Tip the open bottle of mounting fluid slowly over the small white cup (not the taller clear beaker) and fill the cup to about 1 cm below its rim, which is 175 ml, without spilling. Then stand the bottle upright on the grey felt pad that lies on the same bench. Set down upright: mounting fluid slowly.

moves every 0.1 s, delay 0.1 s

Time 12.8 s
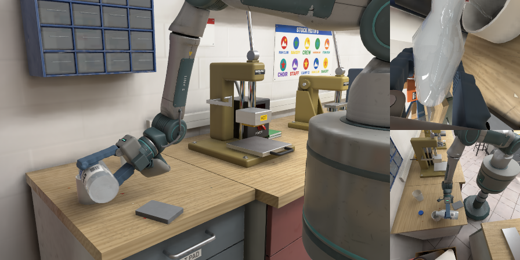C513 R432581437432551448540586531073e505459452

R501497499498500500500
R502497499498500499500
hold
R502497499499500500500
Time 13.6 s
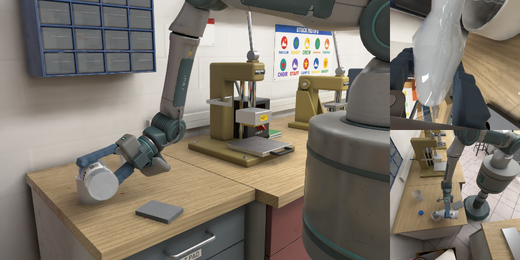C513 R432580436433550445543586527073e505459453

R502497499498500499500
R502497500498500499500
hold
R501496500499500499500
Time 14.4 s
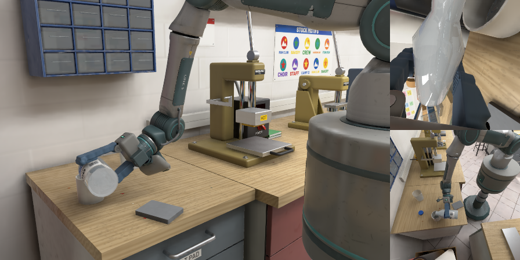C513 R432579436434549443545586523073e505459453

R502497500499500499500
R502497499499500499500
R501496499498500499500
hold
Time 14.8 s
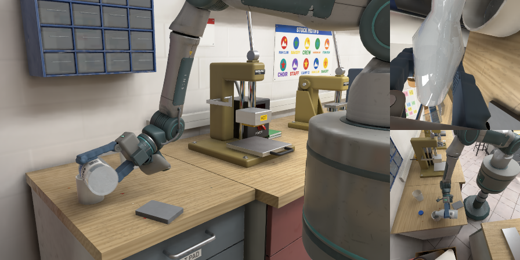C513 R432578436435549442546586521073e506459453

R502497500498500499500
R502496500
R502496500499500500500
R502497499499500500500
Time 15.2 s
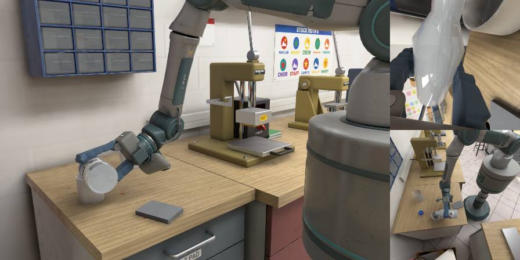C513 R432578436435548441547586519073e506459453

R502497499498500499500
R501496500498500499500
R501496500498500499500
hold
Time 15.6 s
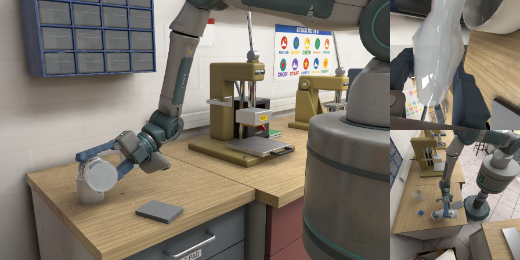C513 R432577436436548440548586517072e506459454

R502497500499500500500
R502496500498500500500
R502496500498500499500
R501497499
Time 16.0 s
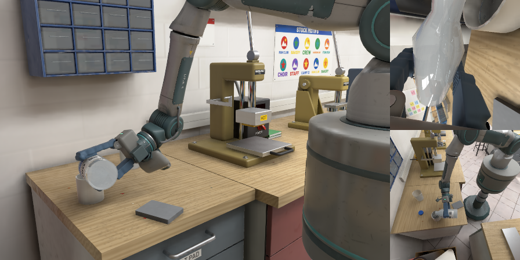C513 R433576436436547439549586515072e506459454

R501497499499500499500
R501497500498500499500
R501496500
R502496500499500500500
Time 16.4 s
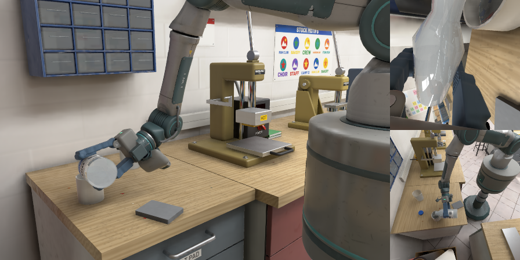C513 R432576436437546438550585513072e506459454

R502496499499500500500
R502497500498500499500
hold
R501498500
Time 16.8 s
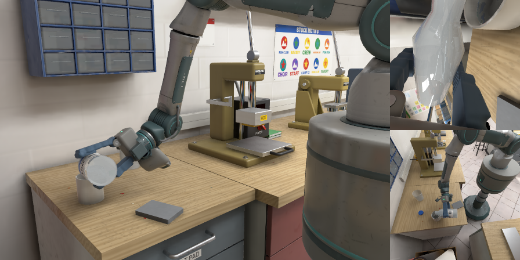C513 R433575436438546437551585511072e506459454

hold
hold
hold
R502497500499500500500
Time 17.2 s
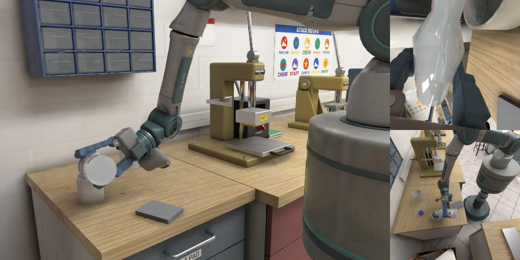C513 R432575436438546436551585511072e506459454

hold
hold
R501498499499500500500
R501497499499500499500
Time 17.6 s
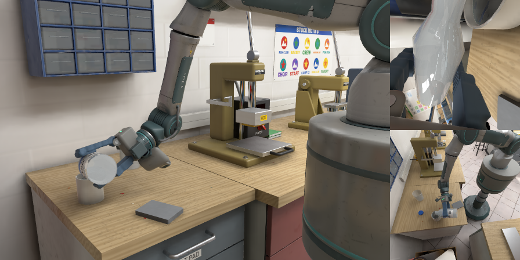C513 R433575436438545436552585510072e506459454

R502497499499500499500
R502496500498500499500
hold
R501499500501500501500
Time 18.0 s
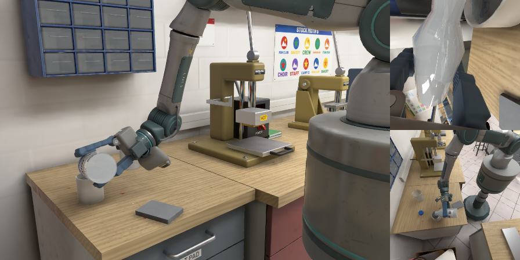C513 R433574435438545435553584508072e506459454

R501501500503500502500
R501503500505500503500
R501506500508500504500
R501508501510500506500
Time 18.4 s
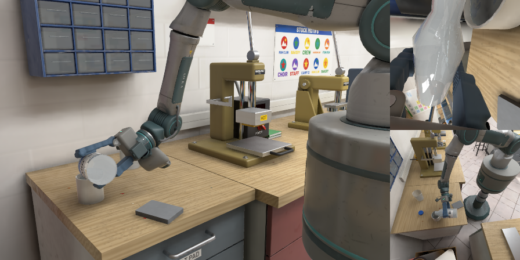C513 R433575436438546437551585511072e506459454

R500509502512500507500
R500509503512500507500
R500508503513501507500
R500507504513501507500
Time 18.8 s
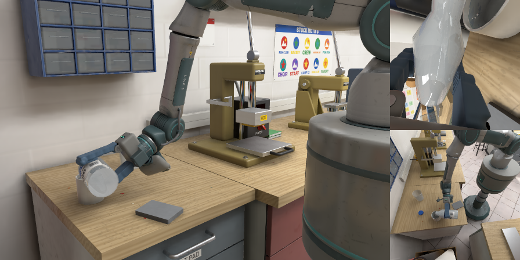C513 R432580436433550444543587525072e505459453

R499506504512500507500
R499505504510500506500
R499504503509500505500
R500502502507500504500
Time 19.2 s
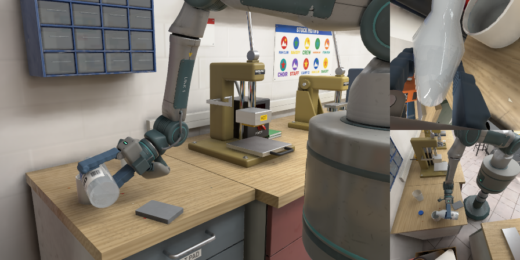C513 R431583438428552453535585541072e504460451

R501500502504500502500
R501499501502500501500
hold
hold
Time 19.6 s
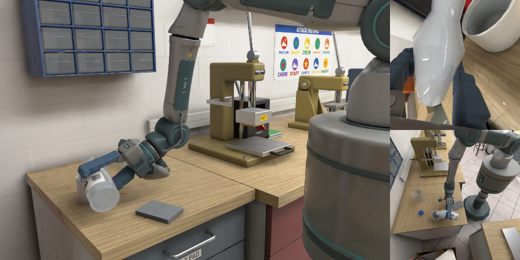C513 R431584439426553457532582547072e504460451

hold
hold
R502497501501500501500
R503496502503499503500
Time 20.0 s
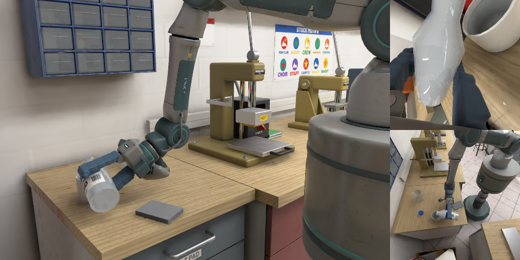C513 R431584439426553457532582547072e504460451

R505494502507498505500
R507492503510497506500
R510490504512497507500
R513489505514496509500
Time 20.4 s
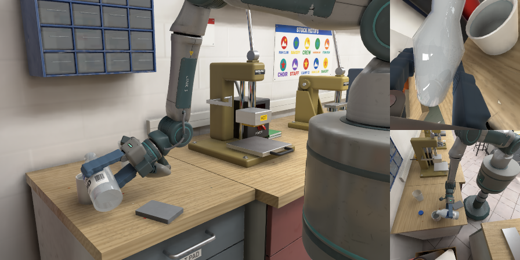C513 R432582440424552460525579556072e505458451

R514489505515496510500
R515489504514495510500
R517488503514495510500
R518488504514496511500
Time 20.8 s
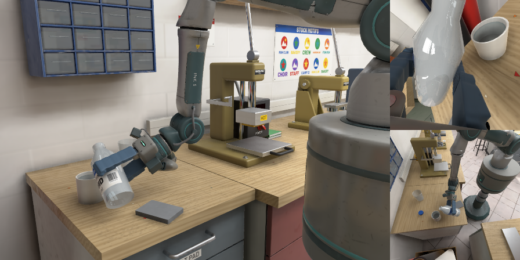C513 R438578442420550466511568573072e507454452

R519489504514496511500
R519489503514495512500
R519489502514495512500
R520490502513495512500
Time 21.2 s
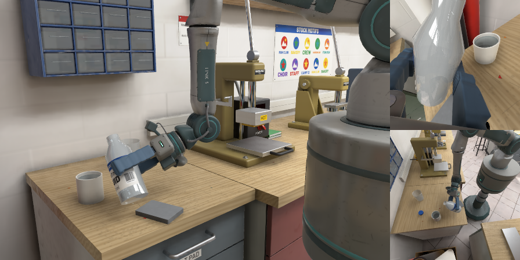C513 R446574443415543471496551586072e510452455

R519491502513495512500
R519492502513495512500
R518494501512495513500
R518495500512495513500
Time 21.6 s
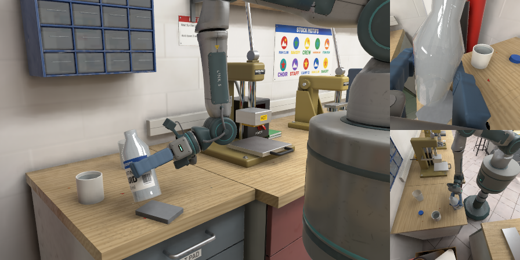C513 R453571444410534473483530594072e513454461

R516497500512495513500
R514499499511495512500
R510503499508494510500
R507506499506495508500
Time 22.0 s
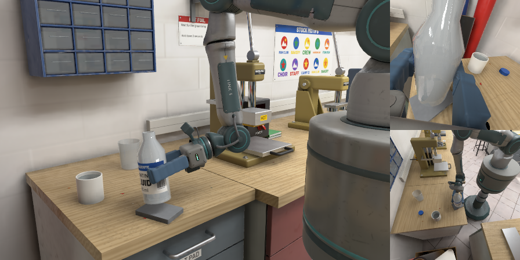C513 R460570444407523471472508596072e516461467

R504509499503497505500
R502510498501498502500
R501509499
R501506499
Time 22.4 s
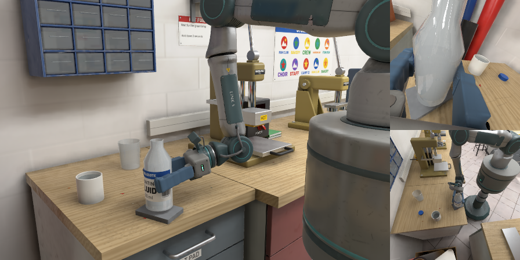C513 R462574444407517467466500594072e517469471

R501502499
R501500499
hold
hold
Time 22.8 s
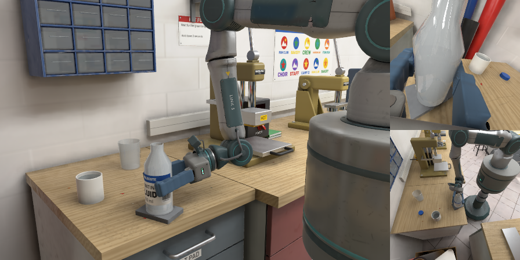C513 R462576444407517467466500594072e516470471

R501500499500500500518
hold
hold
hold
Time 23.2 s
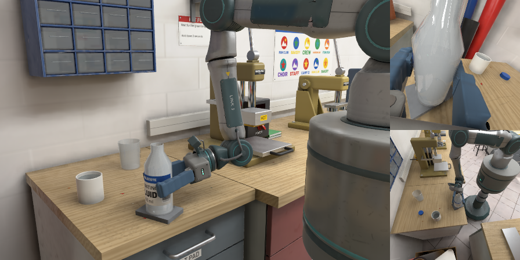C513 R462576444407517467466500594086e516471471

R502498502
R505498505
R509498508
R515497509
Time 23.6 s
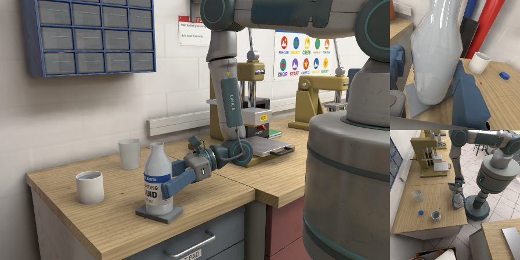C513 R462576445407517467466500594090e517471472

R522493511
R528489512
R531482512
R531474511
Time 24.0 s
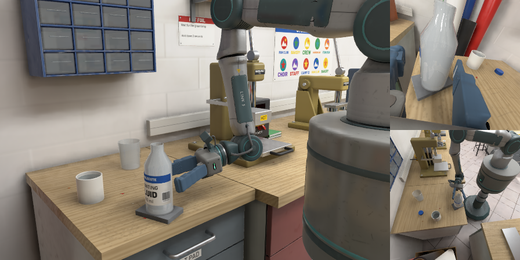C513 R471574449407517467466500594090e526468478

R526469509
R518469506
R510475503
R504482501
